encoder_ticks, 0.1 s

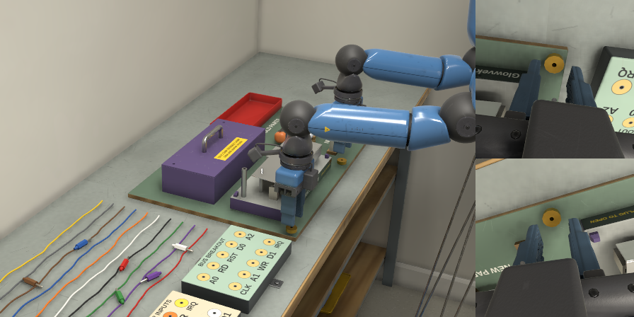R joints 2 -11 110 0 -98 -146, 364 -226 68, 0 0 -100, 58 81 0, 32. L joints -16 20 70 0 -90 163, 538 85 55, 0 0 -100, 54 84 0, 32. Torso joints 819. Base. Camera 788 1435 873, -9 -89 -45, -100 8 2
2071,1918,3300,2048,929,384,32,1869,2276,2844,2050,1023,3903,32,819,0,0,2048

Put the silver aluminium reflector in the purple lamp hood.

2032,1965,3330,2047,851,614,32,1869,2277,2870,2050,995,3728,32,819,0,0,2048
